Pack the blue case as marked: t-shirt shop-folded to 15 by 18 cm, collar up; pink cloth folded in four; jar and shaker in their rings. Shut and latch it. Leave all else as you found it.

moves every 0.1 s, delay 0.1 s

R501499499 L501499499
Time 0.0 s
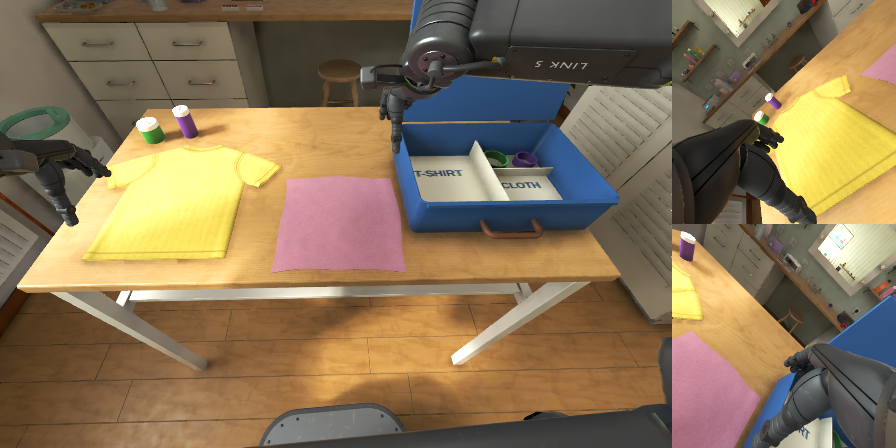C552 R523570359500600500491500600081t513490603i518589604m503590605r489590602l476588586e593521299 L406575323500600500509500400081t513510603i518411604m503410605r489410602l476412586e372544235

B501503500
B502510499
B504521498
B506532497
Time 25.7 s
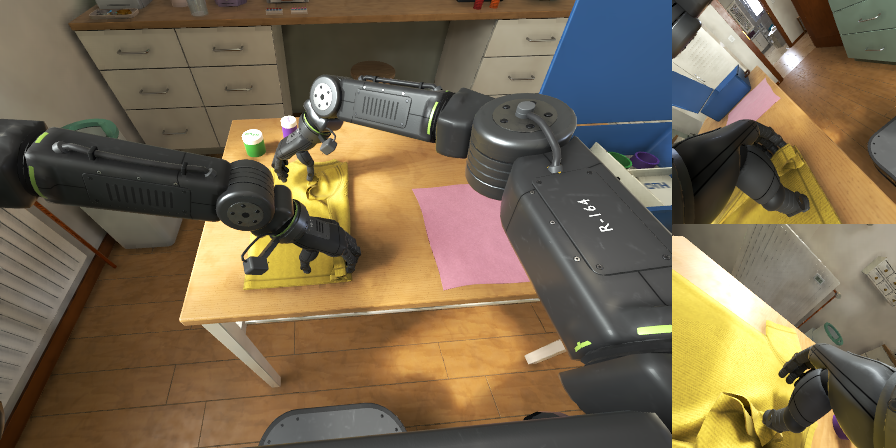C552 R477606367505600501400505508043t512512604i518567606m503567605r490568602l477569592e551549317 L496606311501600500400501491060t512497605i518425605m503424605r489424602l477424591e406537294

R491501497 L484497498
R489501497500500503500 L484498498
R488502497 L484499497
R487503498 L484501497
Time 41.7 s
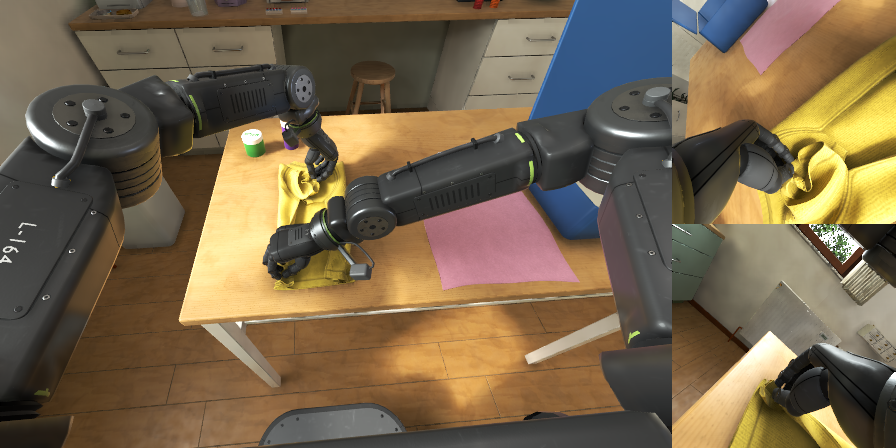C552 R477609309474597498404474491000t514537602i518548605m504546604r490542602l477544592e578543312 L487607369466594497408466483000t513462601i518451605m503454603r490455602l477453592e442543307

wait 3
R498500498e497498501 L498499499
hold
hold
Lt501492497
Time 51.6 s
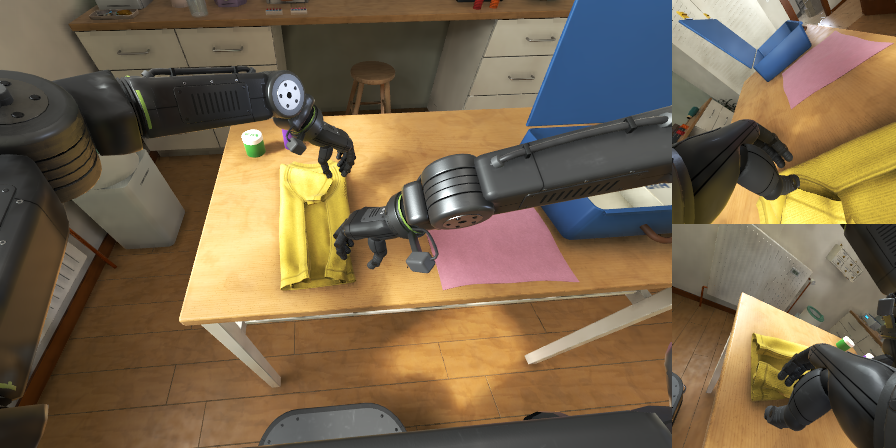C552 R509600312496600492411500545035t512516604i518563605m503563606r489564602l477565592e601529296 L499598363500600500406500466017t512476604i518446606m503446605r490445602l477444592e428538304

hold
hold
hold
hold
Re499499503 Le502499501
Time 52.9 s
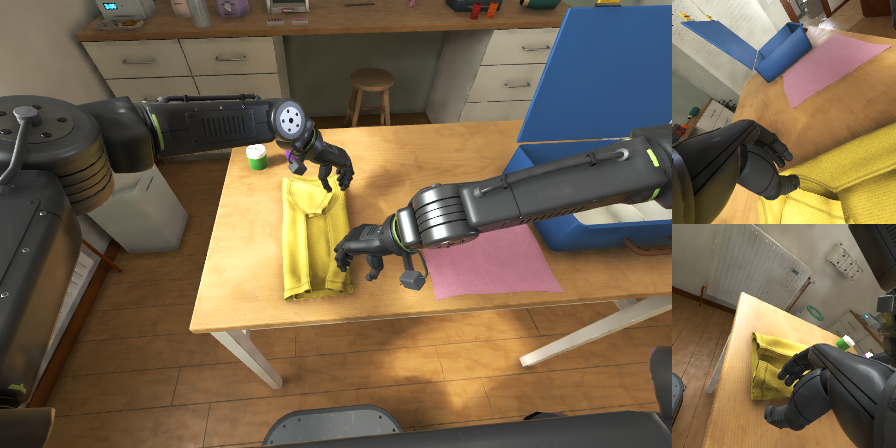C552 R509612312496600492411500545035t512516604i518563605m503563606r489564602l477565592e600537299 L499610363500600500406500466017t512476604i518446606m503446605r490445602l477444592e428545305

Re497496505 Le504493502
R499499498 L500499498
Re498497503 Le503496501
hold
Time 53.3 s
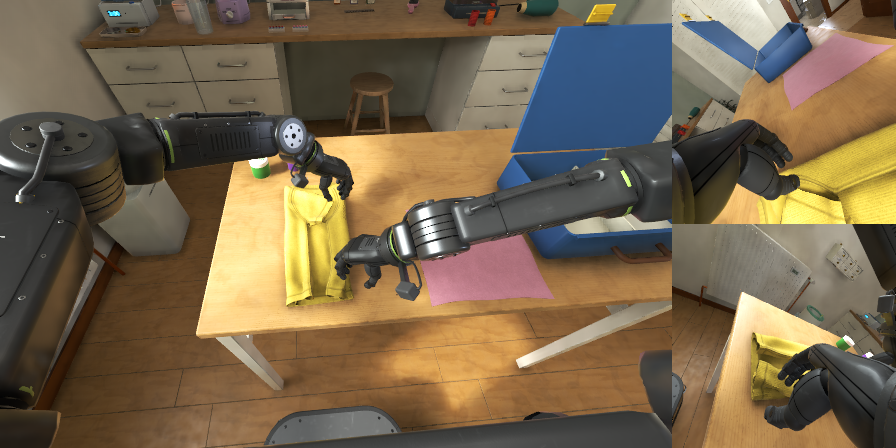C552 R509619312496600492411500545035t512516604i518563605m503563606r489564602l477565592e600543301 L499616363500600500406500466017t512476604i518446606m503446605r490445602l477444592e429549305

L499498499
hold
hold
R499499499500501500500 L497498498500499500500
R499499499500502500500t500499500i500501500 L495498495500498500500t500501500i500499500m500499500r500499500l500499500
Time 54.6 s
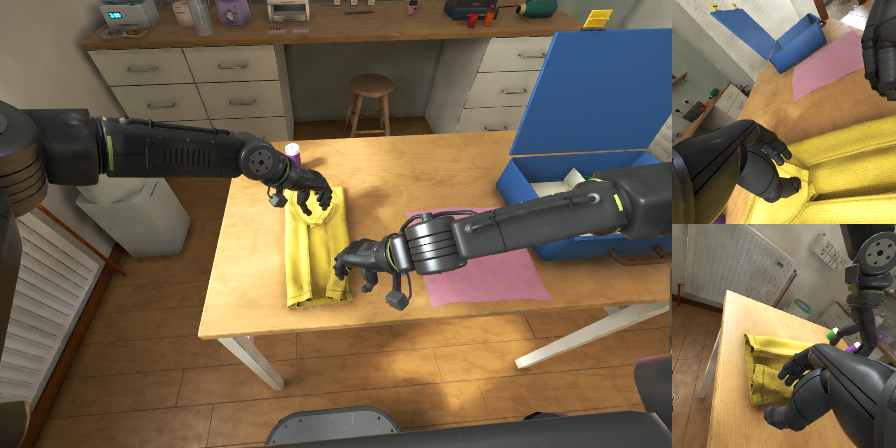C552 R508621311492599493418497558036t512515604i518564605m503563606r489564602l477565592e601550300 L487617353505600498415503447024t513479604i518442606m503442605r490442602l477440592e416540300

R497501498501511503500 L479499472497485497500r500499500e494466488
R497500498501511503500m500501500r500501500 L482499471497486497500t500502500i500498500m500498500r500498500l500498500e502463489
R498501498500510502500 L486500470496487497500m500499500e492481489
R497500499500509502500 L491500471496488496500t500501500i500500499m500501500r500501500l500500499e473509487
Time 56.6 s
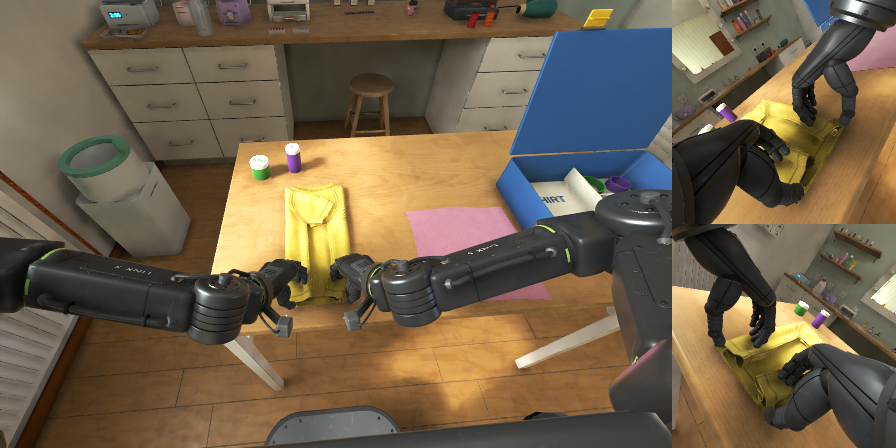C552 R503628311480598501454490588037t512515604i518564605m503564606r489564602l477566592e596569302 L481628309520598505472510405037t512486604i518436605m503436605r489436602l477434592e393563283

R499506499 L502508497e503504502
L501504498e501500502
hold
hold
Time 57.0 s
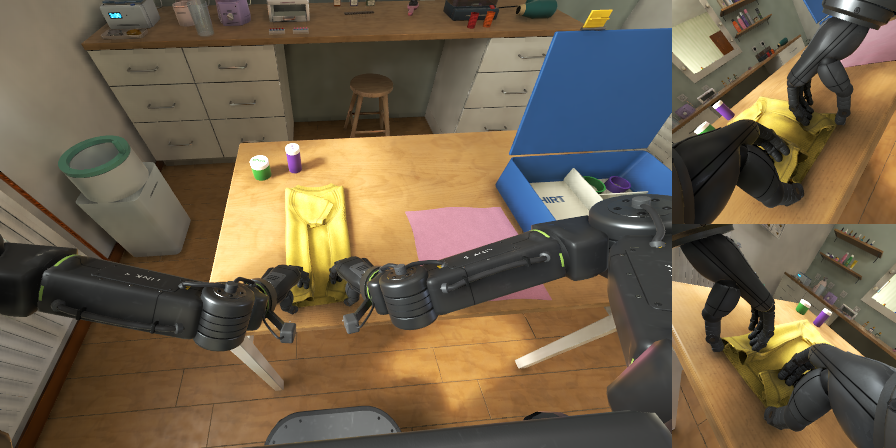C552 R503631312480598501454490588036t512515604i518564605m503564605r489565602l477566592e595571302 L482631308520598505472511405037t512486604i518436605m503436605r489435602l477434592e394566284

hold
Rm500501500
hold
Rr500500499 L500500500
Rt501499500
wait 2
R500502499 L501501500m500501500
R500503499t500502500i500498500m500499500r500498501l500499500 L501502500t500497500i500502500m500503500r500502500l500502500
R500503500t500508499i500496499r500494501l500494500 Lt501494500m500501500r500505500l500505500
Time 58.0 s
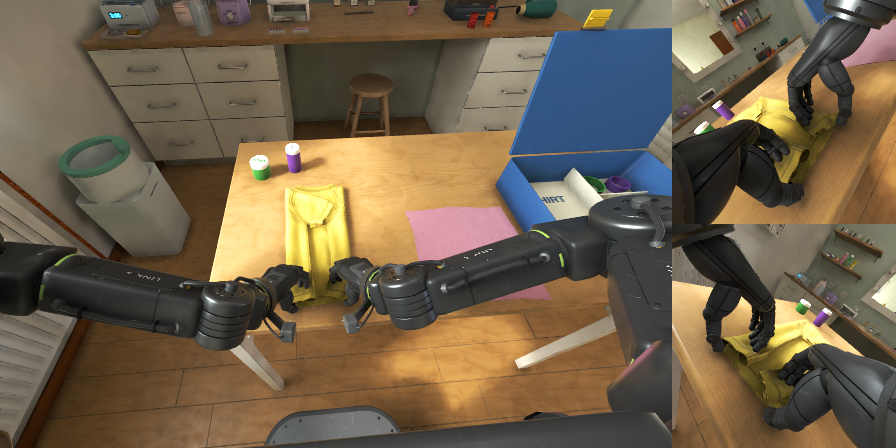C552 R503631312480598501454489588037t513514604i518564605m503564605r489565601l477566592e595571302 L482631309520598505472511405037t512486604i518436605m503436605r490435602l477434592e395566284

R499502501t501516497i500492499m500496500 L501502501t502485497i500506499m500503499r500505500
R499502502t501522494i499489497m500494499r500495500l500495500 L501502502t502477494i500510498m500505498r500504500l500504500
R499501502t501518495i499490498m500493499r500496500l500497500 L501501503t502479494i499511498m500506499r500504500l500503500
R499501501t501512496i500492498m500494499r500495500l500496500 L501501502i499508498m500506499r500504500l500503500
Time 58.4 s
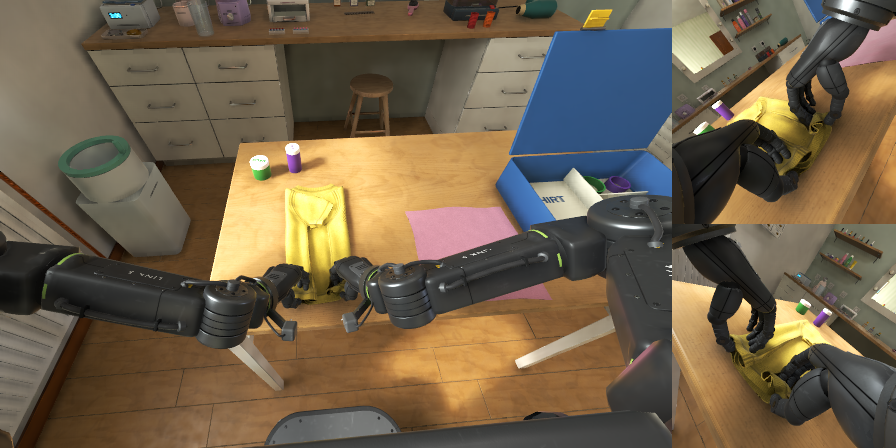C552 R502631312480598502454489588012t514532601i517554603m504560604r489559602l477560592e595571302 L482631309519598505472511405014t514469601i518444604m503440604r490441602l477440592e395566285

R499501501i500494499m500494500r500495500l500495500 L501501502t500493498i500506499m500506500r500505500l500504500
R499501501t500506498i500493499m500495500r500495500 L501501502t500495499i500506499m500505500r500505500l500504500
R499501502t500507498i500492498m500495500r500496500l500496500 L501501502i500506499m500504500l500504500
R499502502r500496500 L501501501t500494498i500507498m500505499r500504500l500504500
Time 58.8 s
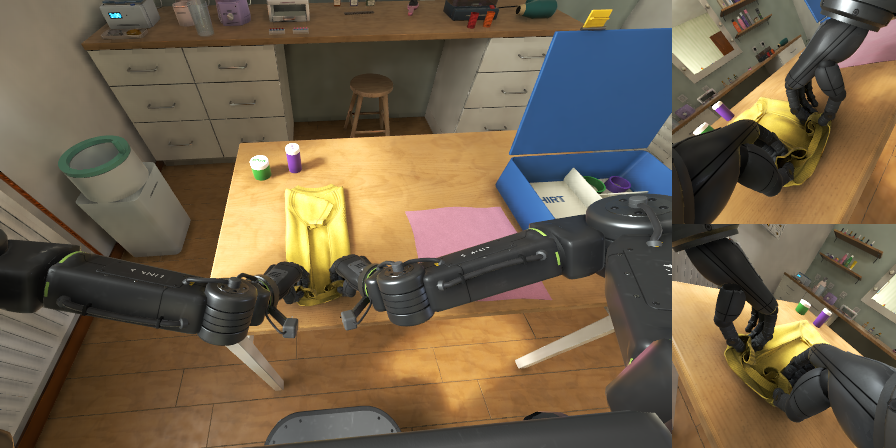C552 R502631313480598502454489588005t514536600i517552604m504555604r489554603l477555592e594571302 L482631310519598505472511405003t514462600i517448604m503446604r490446602l477444592e395566285

R499502502t500509498i500491498m500495500l500497500 L501501501t500493497i500508498r500504500
R499502502t500509497r500497500 L501501502l500502500
Rt500510496i499490497m500496499r500497500l500498500 Lt500492497m500503500l500502500
R499502501t500511495i499489496m500495499r500497500l500497500 Li500509498m500503500r500502500
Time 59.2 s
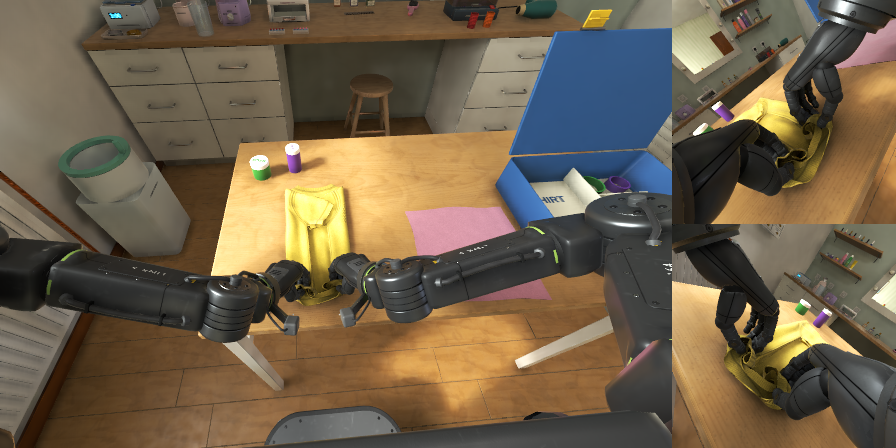C552 R502631314480598502454489588004t515536601i518552605m503552604r489550602l477552592e594571303 L482631311519598505472511405001t514462600i518449604m503449603r490449602l476448592e395566285

Lt500491496m500504499r500502500l500502500
Lt500490496i499510497r500502500
Ri500488496r500498500 Lm501504499r500503500l501502500
Rt500512495 Li499510496
Lt501489495i500511496
Rm500496499 Lm500504499l500501500
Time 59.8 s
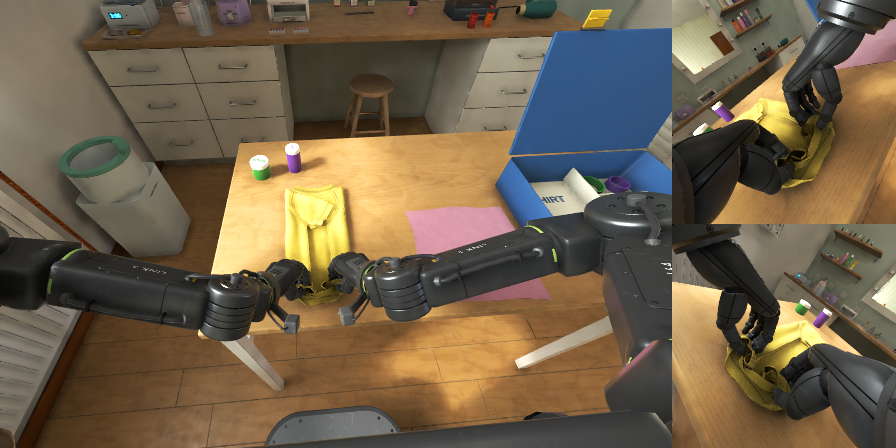C552 R501631314480598502454489588003t515536601i518552605m503551604r489548603l476549592e594571303 L482631312519598505472511405000t515462601i518449605m504450604r490452602l477451592e396566286

Rl500499500
R501500499 L500500499
R501496499 L500495500t500488495r500502500
R501491500r500498499 L499490500
R501486501m501495499e501488503 L499485501t500491497i499510497l500501500
R501482503t500513495i499488496 L498482502499500500500t499497499i499507498m500502499
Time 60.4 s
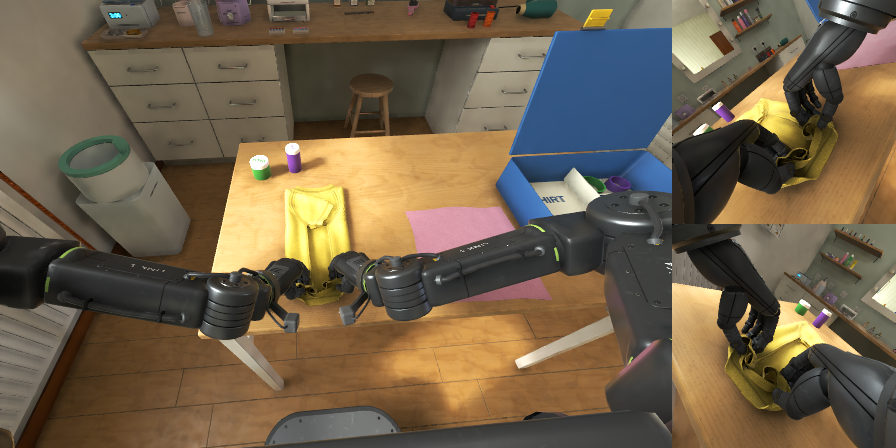C552 R502630314480598501454490588003t515536601i518551605m503551604r489547603l476548592e594570302 L482629312519598505472511405000t515462601i518449605m504450604r490454602l477452592e395565285

R501480505499500499500 L498480504t499499500i500506498e497482501
R500479507i499487496m500495498r500499500l500499500 L498479507498500500500m500502500r500501500e499479502
R500477509498501499500t500514494m500494498r500498500 L498478509498500501500
R500476512498501499500l500498500 L498477512498500501500
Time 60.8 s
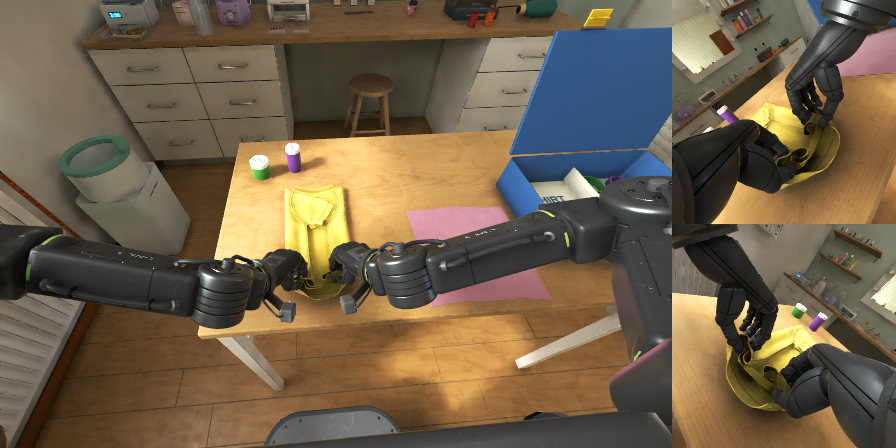C552 R502623316481598501454491589003t515536602i518551605m504550605r489546602l476548592e594565304 L482623313520598504472509405001t514464602i518449605m503451605r490454602l477453592e394559285

R500476515497501499500i499486495 L498476515497499501500
R499477518496500499500t500515493 L498476518496499501500
R499477521496500498500m500494497 L497477522496499501500
R499478525496501498500 L497478525495499502500
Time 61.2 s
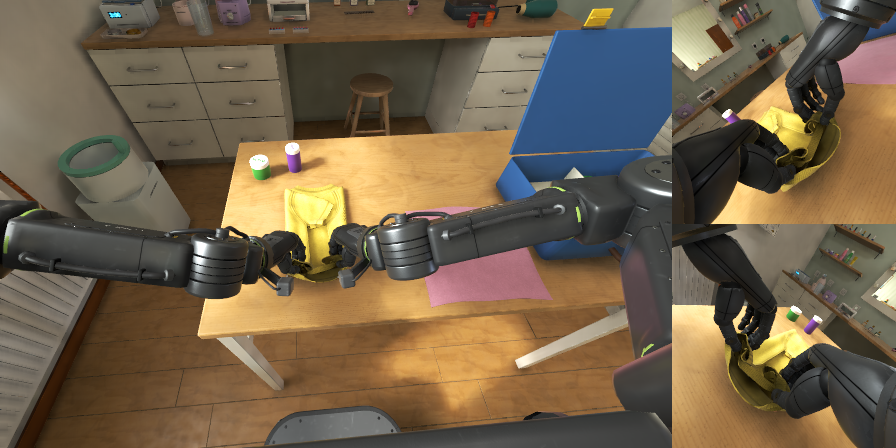C552 R502616321482598497455494589003t515535602i519551606m504550605r489545602l476546592e595558305 L481615318519598501472506404001t514464602i518450605m503451605r490455602l477453592e394552286

R498478527495501498500e493476505 L497479528495499502500e507475505
R498480530495501497500r500499500 L497480530495499502500e509475506
R498481532494501497500 L497482532494499501500i499505499
R498484534494501497500 L497484535494499501500
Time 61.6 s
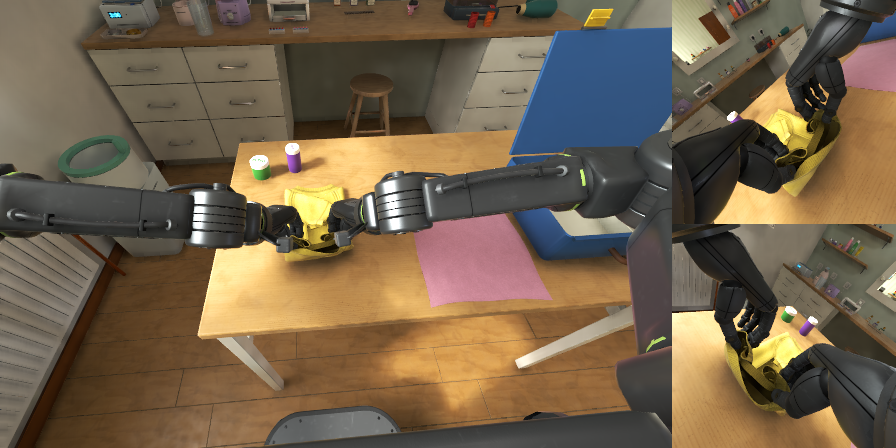C552 R501609330485598492456501590003t515535602i519551606m503549605r489544602l476546592e593551306 L480609327516599495473499404001t514464602i518450605m503451605r490455602l477453592e396544287

R497487536494502497500 L497487536493499502500l500501500
R497491537494502497500t500516493 L497490537493499502500t500496499
R497494537494502497500 L497493538493499502500t500493498i500506498m500502499
R497497536493501497500 L497497538494499502500t500491497i500507498m500503499
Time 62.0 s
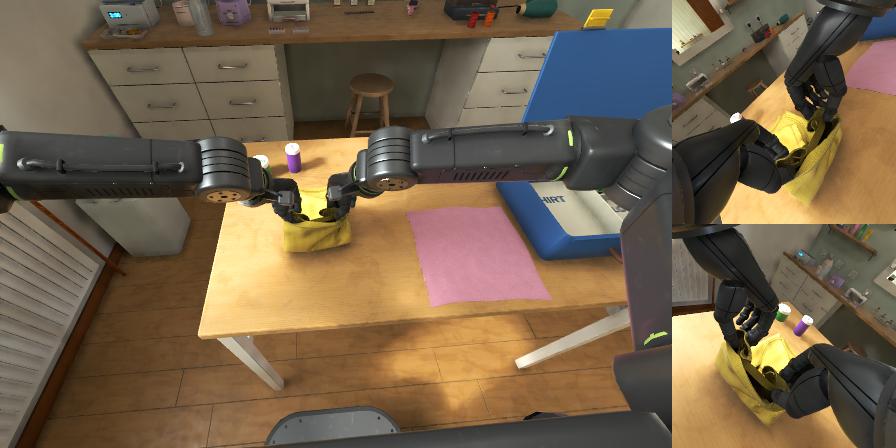C552 R500604341489598484458509590003t515535602i519550606m503549605r489544602l476546592e588546309 L478604339515598486474491404001t514465603i517451605m503451605r490455602l477454592e400539290

R497500536494501497500 L498501537494498502500t501489495i500509497m500504498r500501500e522499515
R497503535494501497500 L498504535494498502500t501487494i499510496m500505498l500501500
R497507533495501498500e475505510 L498506533494498502500t501485493i499512496
R498510530495501498500e475505509 L497509531494499502500t501484493m500505498
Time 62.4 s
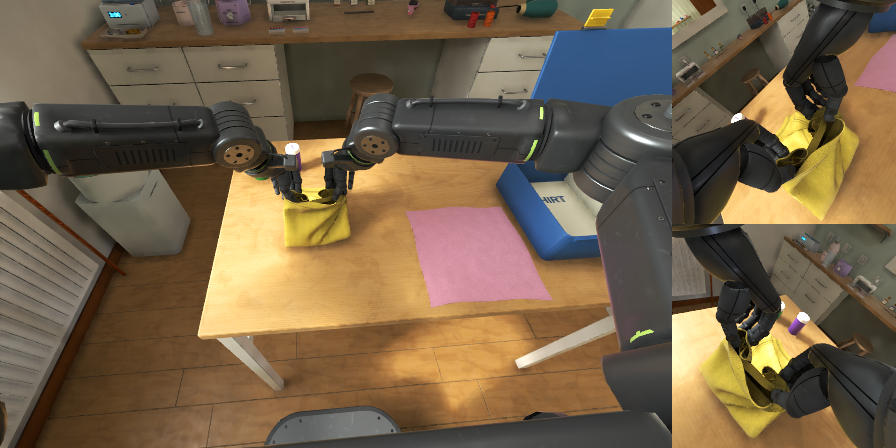C552 R499604354492597476459518589003t515535603i519550606m503549605r489544602l476546592e581546312 L477604351513597479476482405000t514464603i518450605m503452605r490456602l477454592e407538294

R498513527495501498500 L498512528495499502500
R498515525496501498500 L498515525496499501500t501483492i500513495r500501500
R498516522497501498500 L498516522497499501500m501505498l500501500
R499517519497501498500 L498518519497499501500
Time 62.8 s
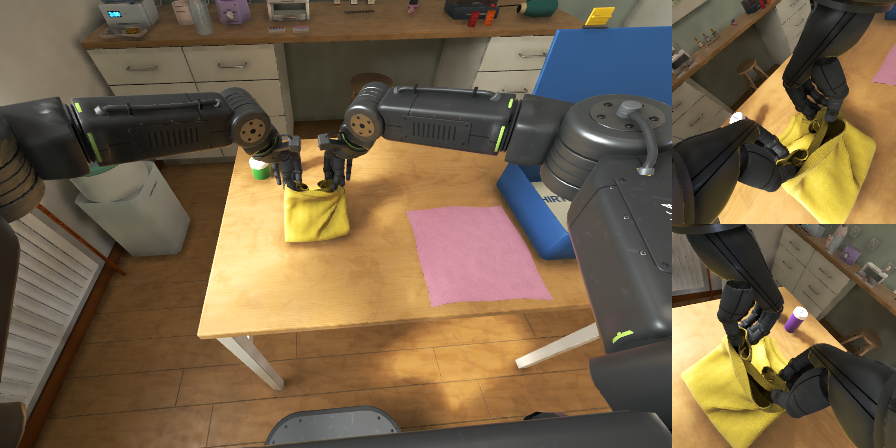C552 R498608363494595470460525588003t515535603i519550606m503549605r489544602l476546592e573548314 L476608361511595472478475406000t514464603i518450606m503453605r490456602l477455592e414542299

R499518516498501498500 L499518516t501483492
R499518513498501499500 L499519513498499501500
R499519510499501499500 L499519510
R500518507 L499519507499500501500t501485494i498512496
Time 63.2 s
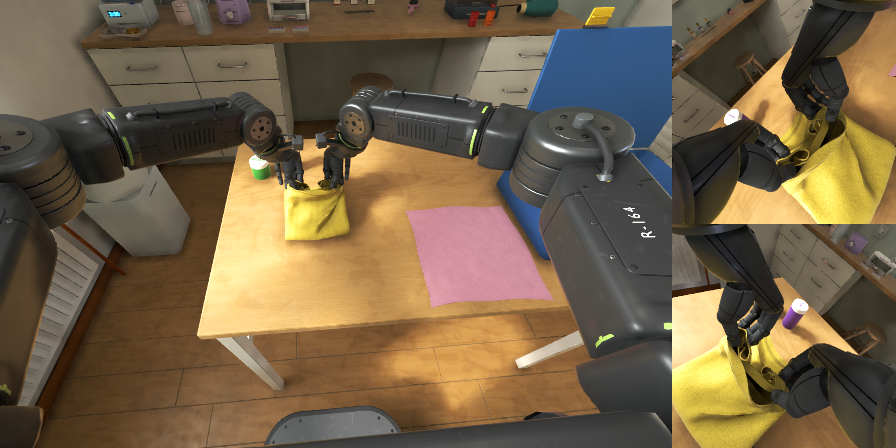C552 R498614370496594467462529588003t515534603i519550605m503549605r489544602l476546592e566552316 L476614367511594468479471407000t514464603i519451606m504453605r490457602l477456592e419548302

R500518505500500499500 L499517505499500501500t500487494i498511496m500504498
R500516503l501499500 L500516503t499494498i499507498m500502500r500501500
R500515501 L500515502l500501500e509508502
R500512500 L500512500
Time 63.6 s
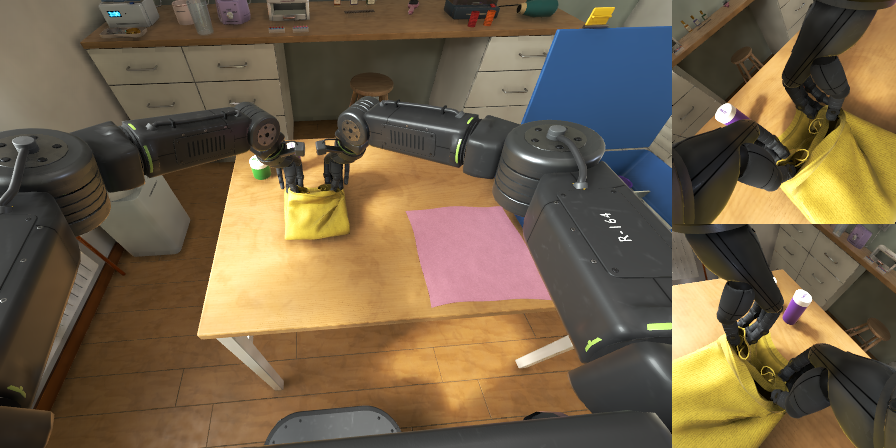C552 R497620372496594466462531587003t515534603i519550605m503549605r489544602l477546592e562556316 L476620370510594466479469407000t514464603i518450606m503453605r490457602l477456592e423552303

L500507499i499507498
R500503499
Lm500503498
Lr500501500
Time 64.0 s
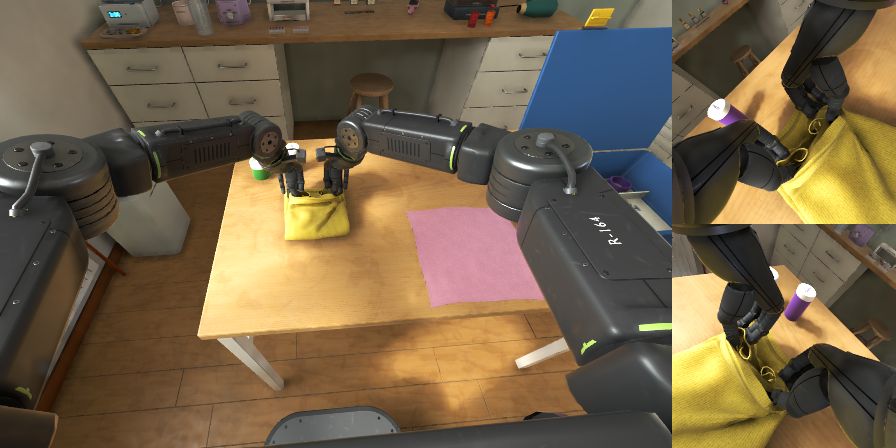C552 R497624372497594466462530587003t515534603i519550605m503549605r489544602l477545592e561559316 L475624370510594467479469407000t514465603i517451606m503453606r490458602l477457592e424554304

hold
hold
hold
R501499499
hold
R501498499
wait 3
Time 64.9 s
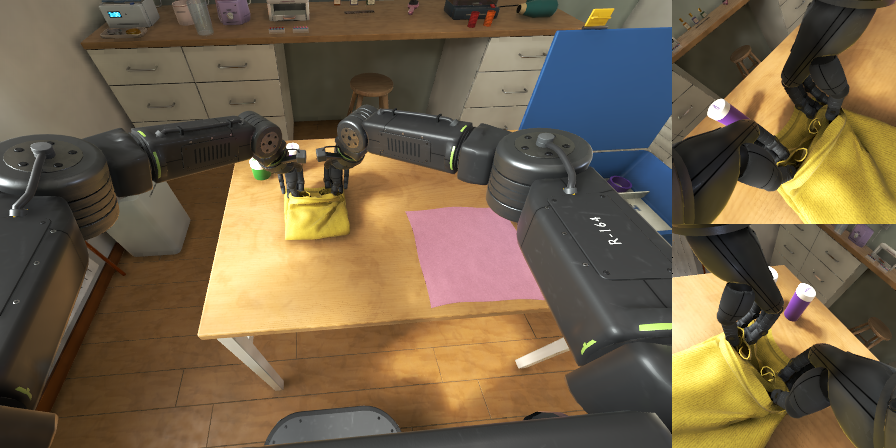C552 R497624373497594466462530588003t515534603i519550605m503549605r489544602l477545592e561559316 L475624370510594467479469407000t513465604i517451606m503454605r490459602l477457592e424554304

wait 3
R501500500 L500499500
R501500502 L499499502
R500500504 L499500504
R500500505 L499500505
R500500505 L499501506
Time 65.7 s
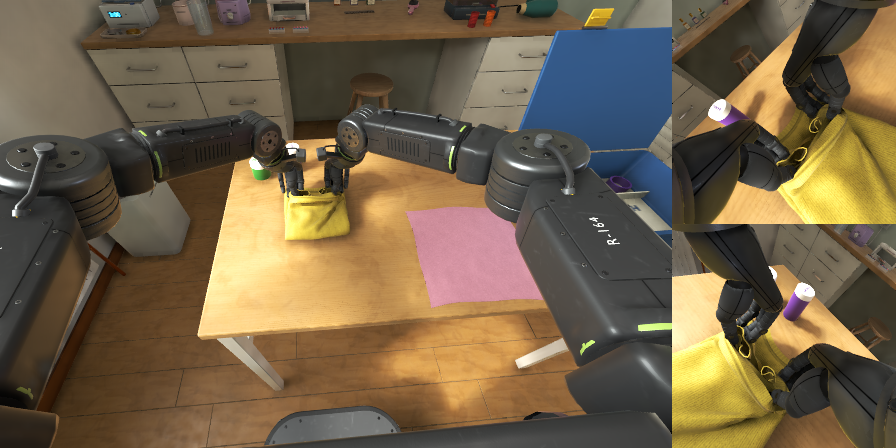C552 R498624373497594466462530587003t515534603i519550605m503549605r489544602l477545592e561559316 L475624371510594467479469407000t513465604i517451606m503454605r490459602l477457592e425554304

R500500504 L499500505
L499500503501500500500t500495499i500506498m500502500r500498500l500499500
R500499500501500501500 L500499500502500500500t499501500i500502499m500499500r500494500l500495500
R500499499502500501500t500512495i498489496m500496498r500501500l500502500 L500499499503500499500t499505501i500500499m500498500r500492500l500494500
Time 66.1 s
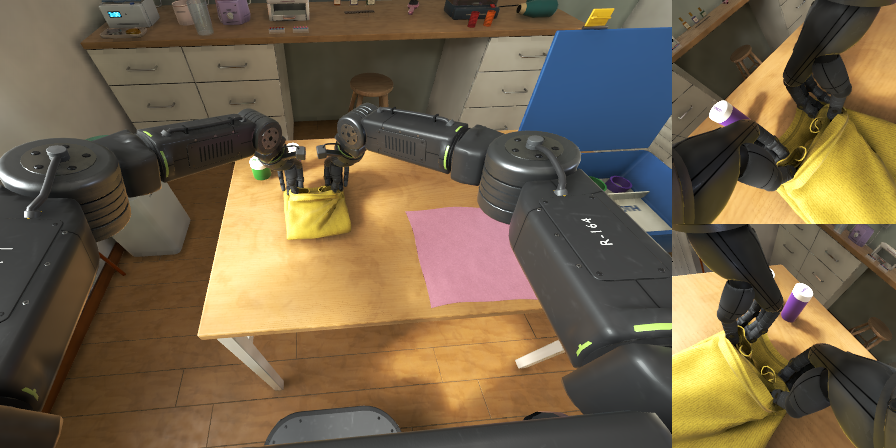C552 R497624375496594466462531587003t515534603i519550605m503549605r489544602l477545592e559560316 L475624373510594467479469407000t513465604i517451606m503453605r490458602l477456592e427555304

R500499499503500501500t499502500i499496499m500499500r500505500l500504500 L500498499t499505501m500498500l500494500
R500499499t498495502i499500500m500501501r500507500l499507500 L500498500503500499500t500506500i500498500m500497500r500495500l500495500
R500499500502500501500t498492502i500502500m500503501r500507500l500507500 Lt500504500l500496500
R500498500502500501500t498493501m500503500r500505500 L500499501503500500500t500504500i500497500m500497500r500497500l500496500
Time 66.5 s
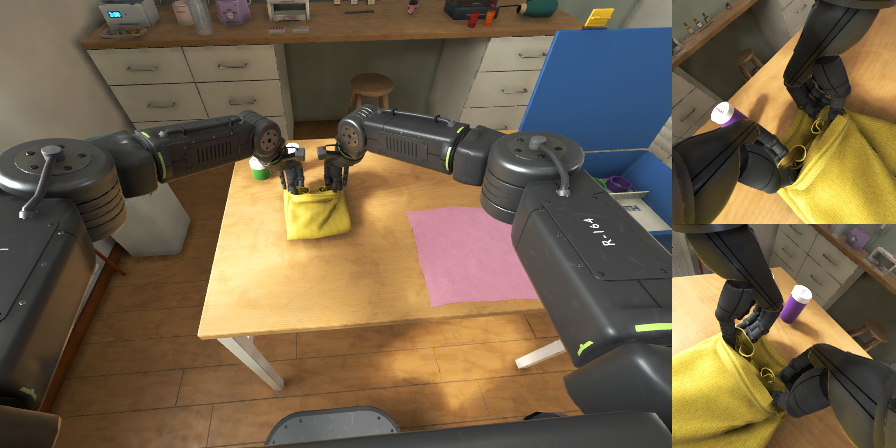C552 R497624375496595468462528588005t514532604i518550606m503550605r489548602l477549592e560560316 L475624373511595469479472406007t513470605i517451605m503451605r490450602l477449592e425555304

R500498501503500501500m500501500r500502500 Lm500497500
R500499501503500501500t500497500i500502500m500502500r500503500l500503500 L501499501503500500500t500503500i500497500m500497500r500497500l500497500
R500499501503500501500t500499500i500501500r500502500 L501499501503500499500m500497500
R499499501t500498500i500503500m500503500r500503500l500504500 L500499501t500503500i500497500m500497500r500497500l500497500
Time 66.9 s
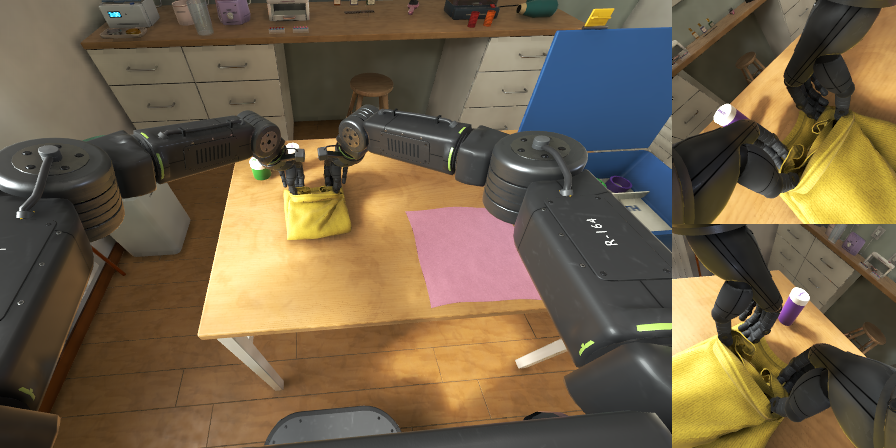C552 R497624376494595471462525589014t512525605i518553606m503552606r489553602l477554592e561559316 L475624374511595472479475406014t513474605i517448605m503447605r490447602l477445592e425555304

R499499501502500501500t500499500i500501500r500501500l500502500 L500499501502500499500
R499499502502500501500t500497500i500503500m500504500r500503500l500503500 L500499502502500499500t500503500i500497500m500497500r500497500l500497500
R500499502503500502500 L500499503503500499500
R500500504506500503500m500502500 L500500504506500499500
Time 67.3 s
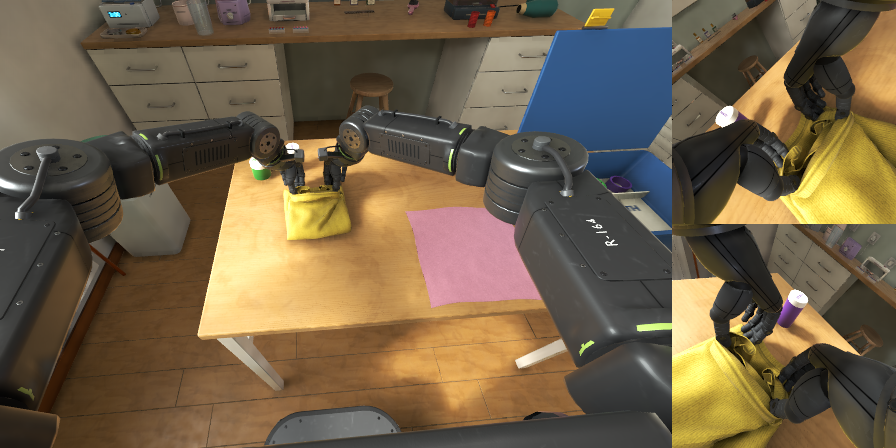C552 R497624377493596473461523589019t512524605i518555606m503555606r489555602l477557592e561560316 L475624375512596474479477405020t512477604i517445605m503444605r490444602l477442592e424555304

R500501506509500504500 L500501505509500498500
R500502509511500504500 L499502508511500497500
R500502511511500504500e504503498 L498502511512500497500
R500502512511500505500e502503499 L498502513512500497500
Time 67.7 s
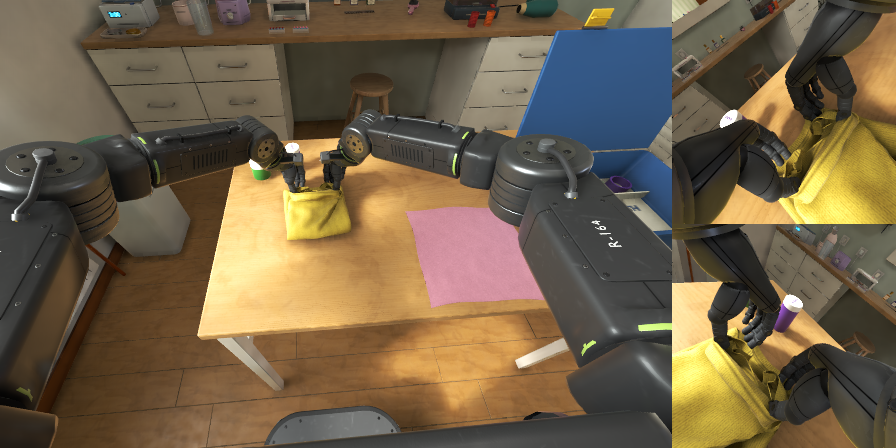C552 R497624380490598481461513591023t512522605i518557606m503557606r489557602l477559592e563560315 L475624378514597483478486403023t512478604i517443605m503443605r490443602l476441592e423556303

R501501512511500505500 L498500512512500497500
R502499510510500504500 L497499510511500498500
R503496507509500503500 L496496506509500498500
R504490503 L495490502506500499500
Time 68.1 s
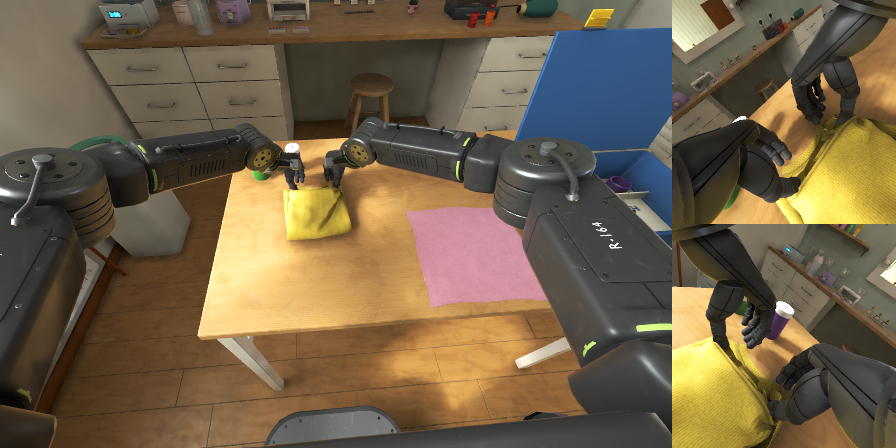C552 R496625385484599493460500592023t512522605i518557606m503557606r489557602l477559592e565561315 L474625383517598496478500402023t512478604i517443605m503443605r490443602l476441592e422557302

R505483499 L495483498e492489497
R506475496501500501500 L495475494e490484497
R507470493 L495470492e489482497
R505476494 L495476493e491487497
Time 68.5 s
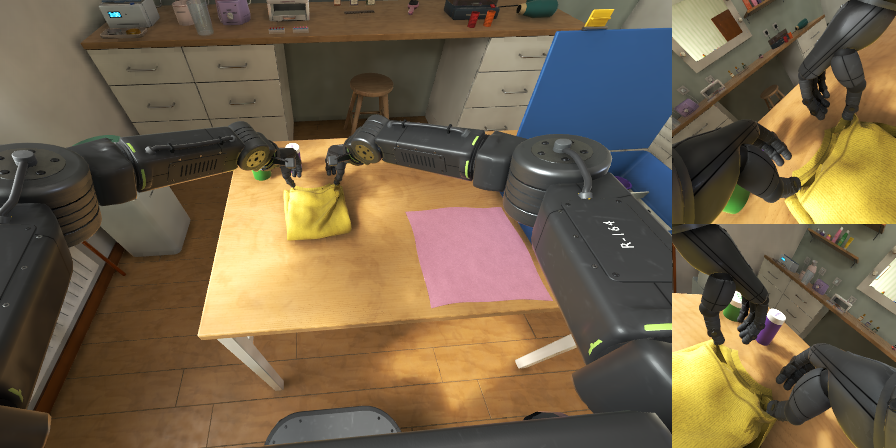C552 R498621386483598498460495592023t512522605i518557606m503557606r489557602l477559592e568559315 L473621383518598501478505403023t512478604i517443605m503443605r490443602l476441592e419554301

R503486496 L497487495500500500500
L499495498
hold
hold
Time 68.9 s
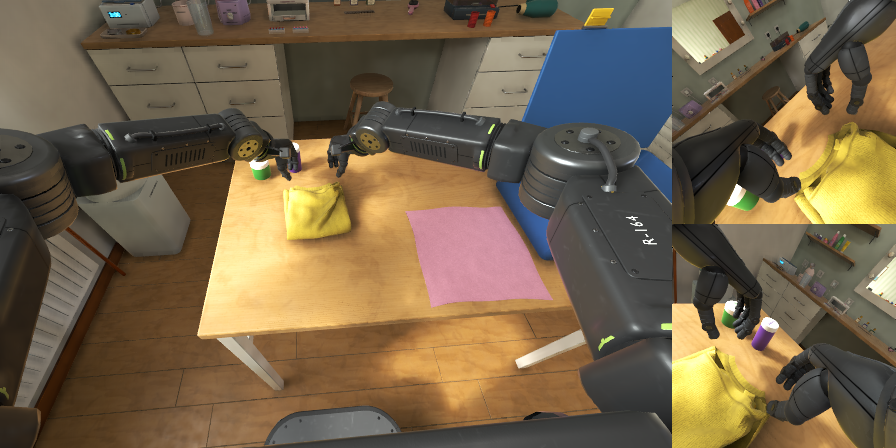C552 R499614385482598498460495592023t512522605i518557606m503557606r489557602l477559592e571556315 L471614382518598501478505403023t512478604i517443605m503443605r490443602l476441592e416550301

hold
R500499495501501500500i500501500r500501500 L499498496
R499499493t500499500m500501500l500501500 L496497494
R498499488502502500500i500501500 L493494490500501501500
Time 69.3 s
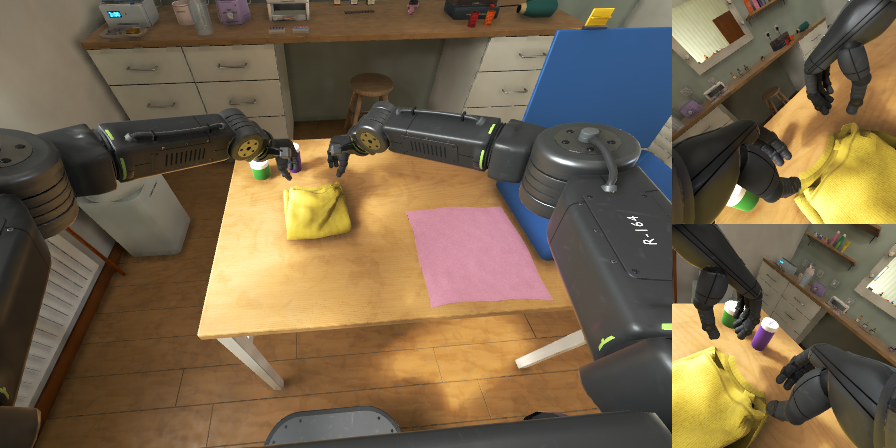C552 R499614384482598498460495592023t512522605i518557606m503557606r489557602l477559592e571556314 L471614382518598501478505403023t512478604i517443605m503443605r490443602l476441592e416550300

R496499484502503499500t500498500i500501500r500501500l500502500 L489491487500502502500
R494500478503504499500i500502500m500501500r500502500 L486488482499503502500
R493500474504504499500 L483487478499503503500
R492500472505504499500t500498500i500502500m500502500r500502500l500502500e505499499 L481486475499504503500
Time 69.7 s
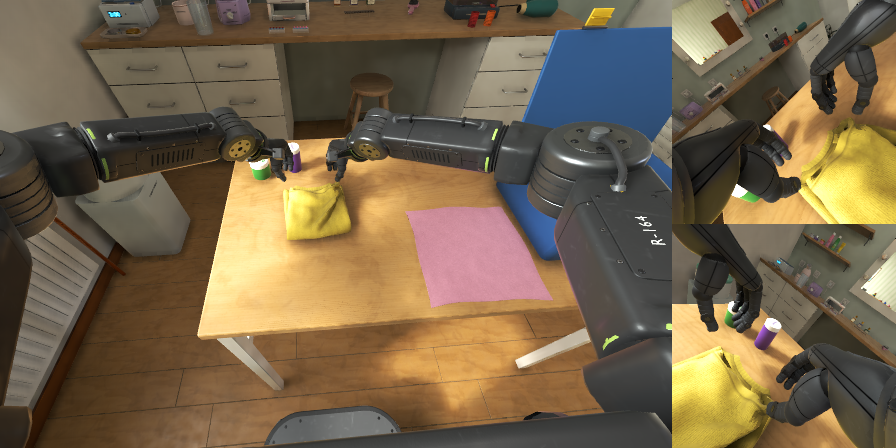C552 R498614380483599501463493593026t512520605i518558606m503558606r489559602l477561592e573555314 L468612378516599501476505403023t512478604i517443605m503443605r490443602l476441592e411548298

R492499472505505499500 L481486474499504503500
R492499472505505499500t500497500i500502500m500503500r500502500l500503500 L481487473499504503500
R492499472504505499500t500499500i500501500m500501500r500501500l500501500 L481487473499504503500e478489483
R493500473504505499500t500497500i500502500m500502500r500502500l500502500 L481488473499504503500e479488482
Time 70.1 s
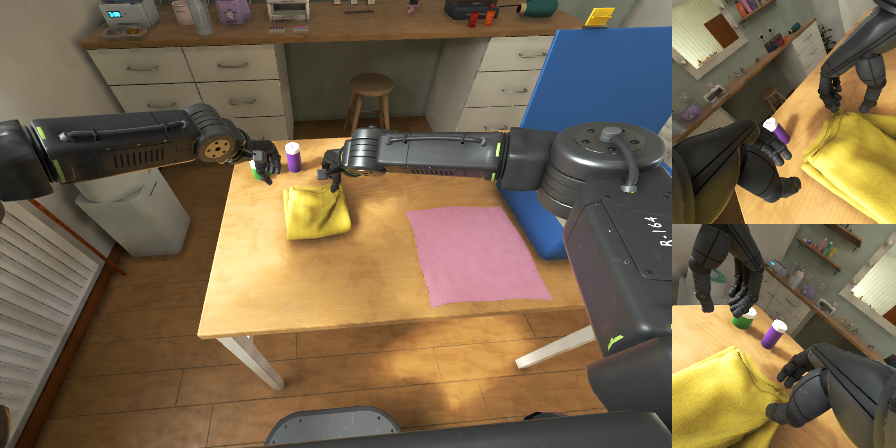C552 R496614371484598508468487594030t512518605i518561606m503561606r489561602l477563592e576555313 L462607370513599500472503404023t512478604i517443605m503443605r490443602l476441592e403544292

R493499474505505500500t501499500 L481488473498504503500
R493500474505505500500t501497500i500503500m500503500r500503500l500503500 L482490472498504503500
R493499474505505499500t500499500i500501500m500501500r500501500l500501500 L482491472499504503500
R493501474504505499500t500497500i500502500m500502500r500502500l500502500 L482491471500503503500
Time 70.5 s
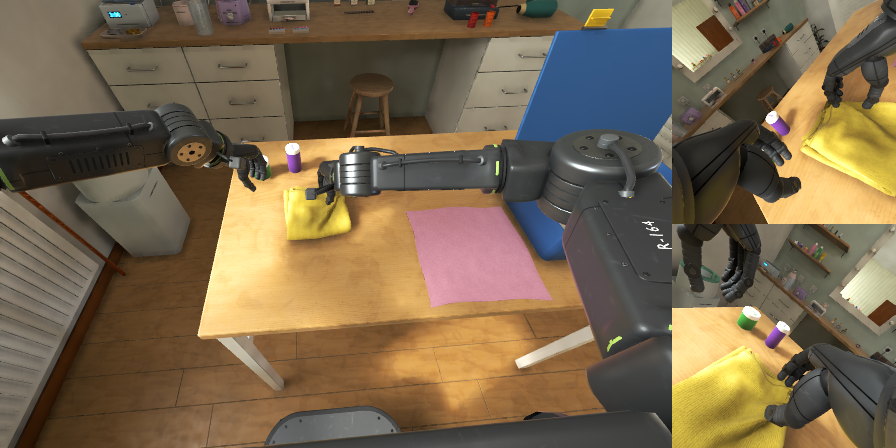C552 R493615363486598514474482595034t513516605i518563606m503563606r489563602l477565592e577557313 L455604361510600498468501405023t512478604i517443605m503443605r490443602l476441592e395541286

R493502474504505499500t500498500 L483492471500503503500
R493507473504504499500e490508502 L483492470500503503500
R493511473504504498500i500501500m500501500r500501500l500501500 L483492470500503503500
R493515475503504498500 L484493470501503503500
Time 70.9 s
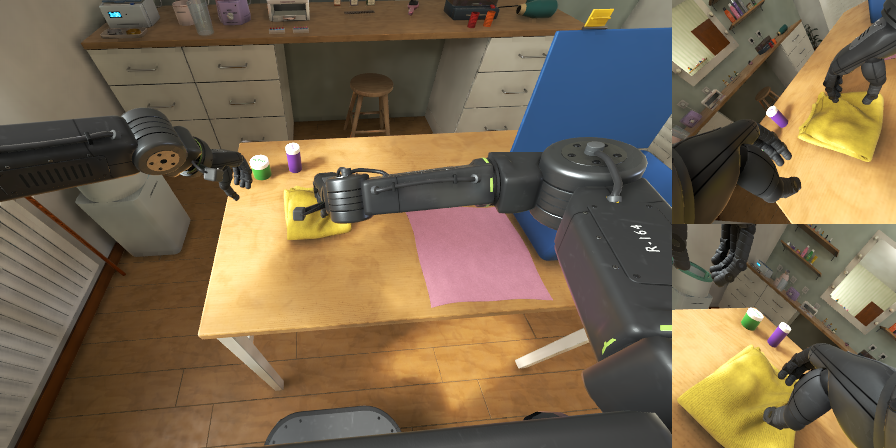C552 R491615355488597520479478595038t513514605i518565606m503565606r489565602l477567592e575560313 L449602352506600498464501407023t512478604i517443605m503443605r490443602l476441592e388539278

R494518479503505498500 L484494469501503503500
R496521486 L484495469501503503500
R498521492 L485495470500503503500
R500520497501501500500 L487496473500503502500e487499475
